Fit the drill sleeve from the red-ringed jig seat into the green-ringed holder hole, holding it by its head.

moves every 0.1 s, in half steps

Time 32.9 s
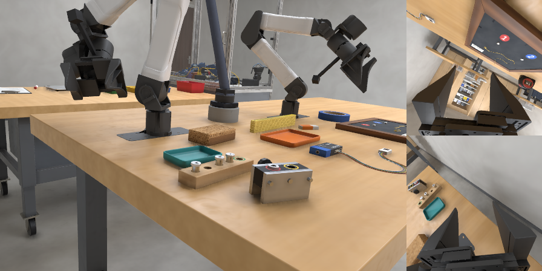C513 R444517413514560421401505486075 L629516507543562435563531571075

hold
R503500498501496502500
R508500494502488506500
R518498490504476512500
R526496484504462517500
R535496480504448524500
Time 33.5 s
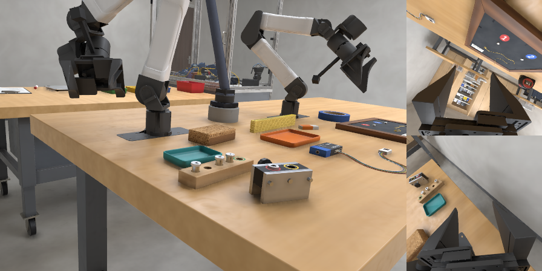C513 R446517411520562425404499473075 L629516507543562435563531571075

R544496476503436529500
R550496474504428534500
R554496472502424535500
R557496473500424534500
R557498473498424536500
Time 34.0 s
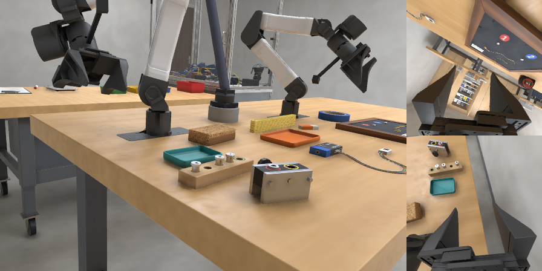C513 R457516405540572443435478427075 L629516507543562435563531571075

R557498473496424537500
R554498472492424537500
R554498472489424537500
R554500472488424535500
R555500471486424536500
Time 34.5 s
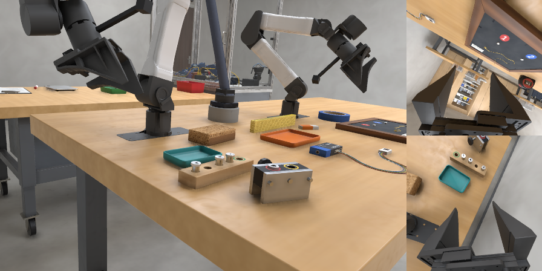C513 R469515398546581463490464407075 L629516507543562435563531571075

R556500468484424536460
R558498464481426535460
R560498460478426535470
R563500458475426534500
R567502456474426536500
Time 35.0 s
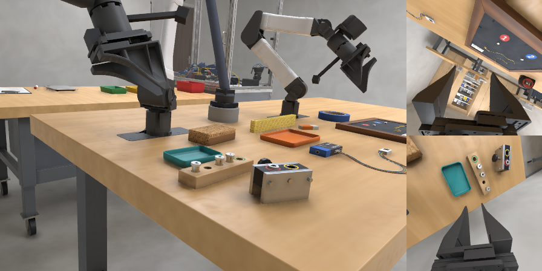C513 R484515389539589477559457431030 L629516507543562435563531571075

R568504455472428534500
R572504452470428533500
R577506449469428532500
R581508445466428531500
R584514442463430531500
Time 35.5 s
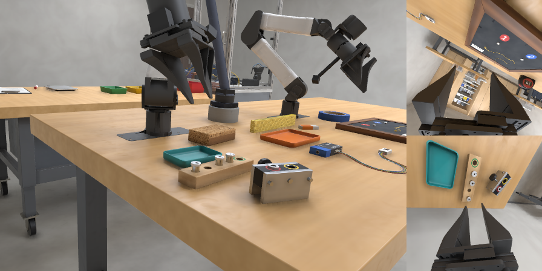C513 R501516378528593475593468485030 L629516507543562435563531571075

R587520436463430531500
R587528436463434528500
R584532439464438525500
R574536446468448520500
R561538455476460514500
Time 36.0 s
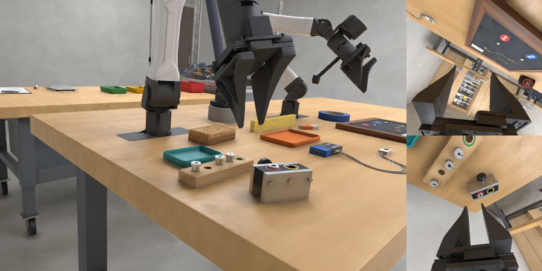C513 R520523364525589462591492540030 L629516507543562435563531571075

R546534468484472511500
R531526478490482507500
R518516487
R509508491496496501500
hold
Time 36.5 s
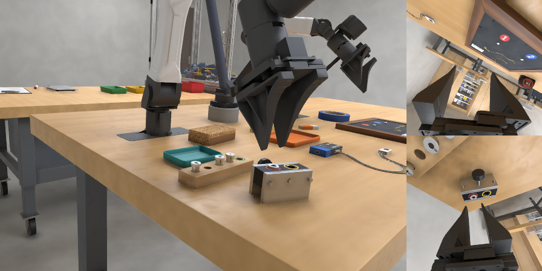C513 R527528360526587459585499552030 L629516507543562435563531571075

hold
hold
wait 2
R502504496497500502496
R504510495
R505516494495500506500
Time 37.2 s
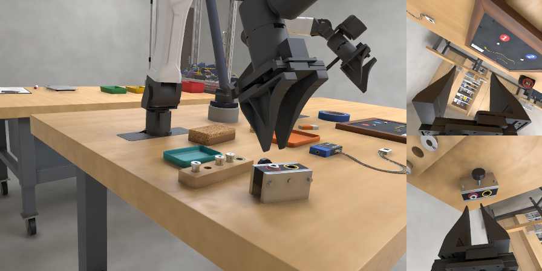C513 R528529360526587458585500552026 L629516507543562435563531571075

R504522495493500507500
R502524496492500506500
R502524496
R503520498
R502514499498500501500
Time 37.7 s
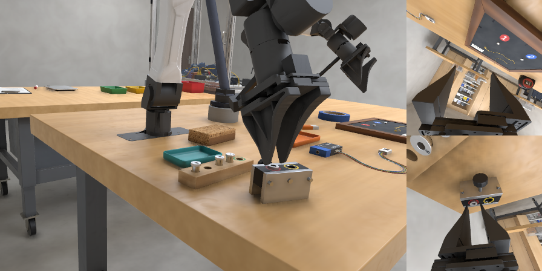C513 R528533359523586455585505552026 L629516507543562435563531571075

hold
hold
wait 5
R500502497498500501474
hold
hold
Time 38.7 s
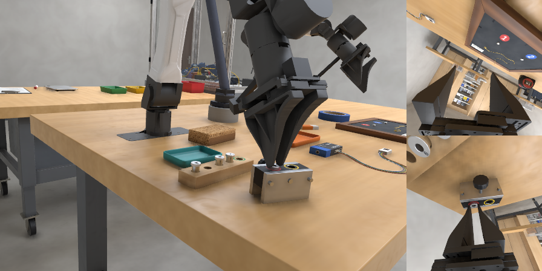C513 R528534359522586454585506552015 L629516507543562435563531571075

hold
R499498498
R500488500
R500478500
R500470500
R499464498
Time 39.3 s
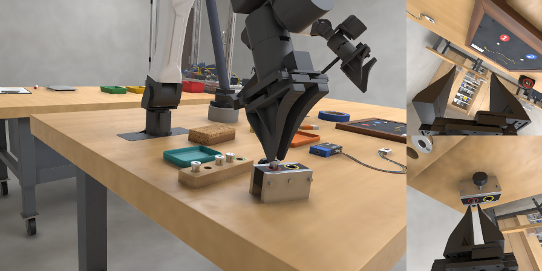C513 R529531359522586454585506552015 L629516507543562435563531571075

R500460500
R496462508500500500500
R492466523500498500500
R485476545500496500500
R480486565500494500500
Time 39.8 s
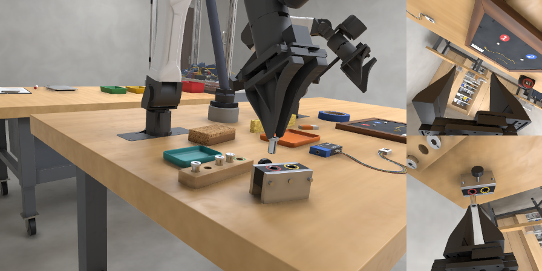C513 R527524363523586454585505553015 L629516507543562435563531571075

R474498582501492502500
R473506594501490502500
R473516594500490500500
R475524583500490500500
R482532561
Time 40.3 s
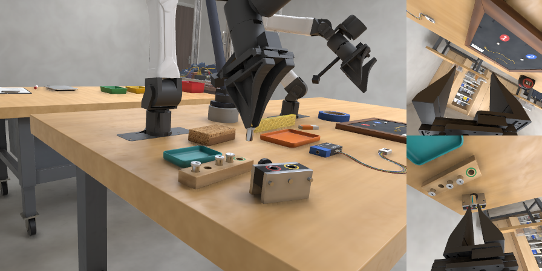C513 R522526383526586457580505559015 L629516507543562435563531571075

R489538537
R494536516499498498500
R496530505
R500520500
R502510499
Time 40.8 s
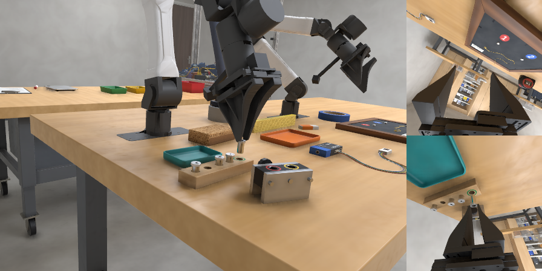C513 R520533388527586457579505561015 L629516507543562435563531571075

hold
hold
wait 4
R500504497
R498506494
R498508494
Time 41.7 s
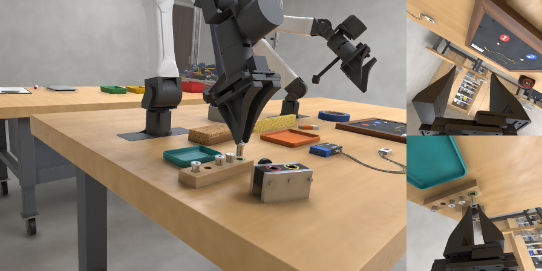C513 R519534387527586457579505560015 L629516507543562435563531571075

R500508497
R502510499
R502512499
R502514499
R502514499
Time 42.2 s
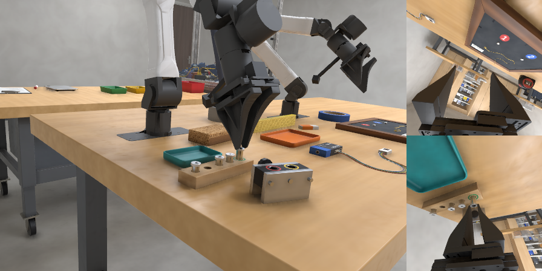C513 R519537387527586457579505561015 L629516507543562435563531571075

R502512499
R500510497
hold
hold
R502502499498500501500
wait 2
R500502497500500500510
R500502497500500500509
R500502497
hold
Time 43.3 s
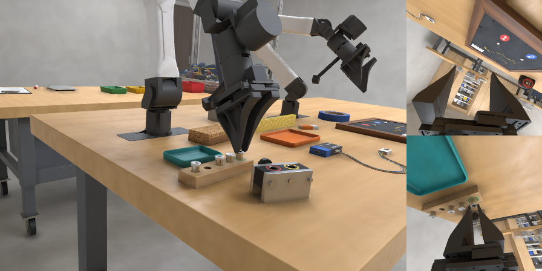C513 R520538387527586457579505561015 L629516507543562435563531571075

hold
hold
R500498497
R500488497
R500476500
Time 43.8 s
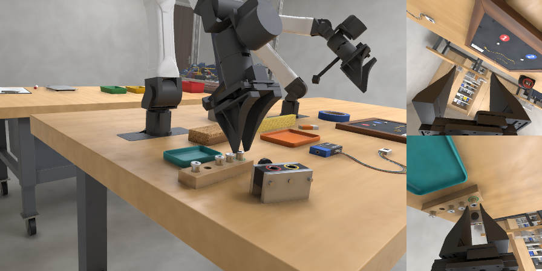C513 R520537387527586457579505561024 L629516507543562435563531571075

R495454503
R490438510501500502500
R482424520502500503500
R476418532505500504540
R471426535505500504540
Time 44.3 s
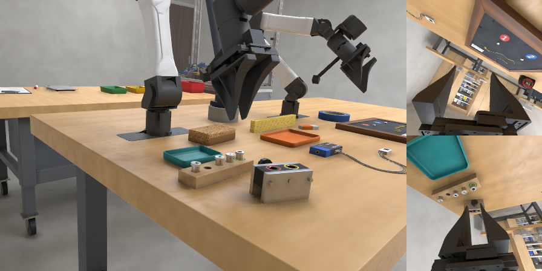C513 R516522391526587459579505561036 L629516507543562435563531571075

R470438533502500503540
R476456529501500502528
R483470521
R491484511
hold
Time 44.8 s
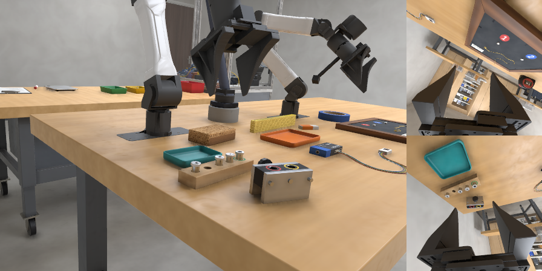C513 R513514396525588459579505561075 L629516507543562435563531571075

hold
hold
hold
hold
hold
